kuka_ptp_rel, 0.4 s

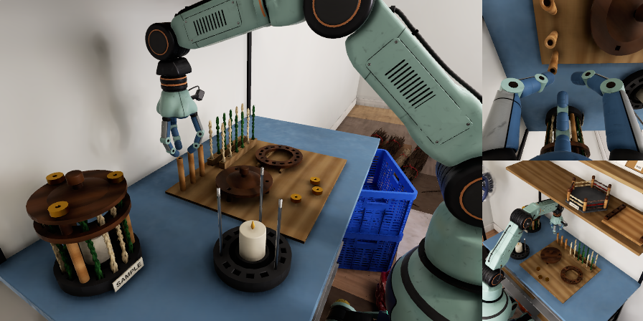R joints -6 28 68 -1 73 -144, 566 59 944, -1 0 -100, -87 50 1, 28, tips 0 -22 147, 19 11 146, -19 11 147. Torso joints 154. Base. Camera 103 558 1258, 44 -77 -47, -87 -50 0

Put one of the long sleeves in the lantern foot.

PTP_REL {A1 0.74, A2 2.62, A3 -3.47, A4 0.15, A5 0.84, A6 -0.78}
GRIP(28.2)
